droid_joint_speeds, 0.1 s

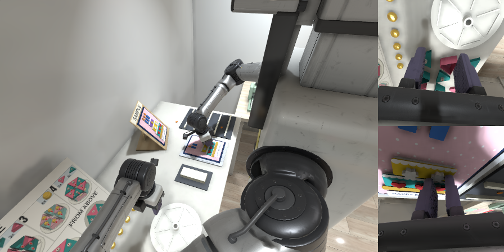R joints 56 52 -100 115 67 -85 36, 308 -275 30, -32 -21 -93, 55 -84 0, 15. L joints 71 52 -92 133 69 -85 -4, 354 192 184, 0 0 -100, -100 -6 0, 44. Torso joints 588. Base. Camera 111 383 763, 32 -67 -67, -92 -40 -4

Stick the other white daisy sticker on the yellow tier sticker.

[0.01, -0.02, -0.01, -0.01, 0.01, -0.04, 0.01, 1.00, 0.00, 0.00, 0.00, 0.00, 0.00, 0.00, 0.00, 0.53, -0.001, 0.000, 0.000, 0.00]
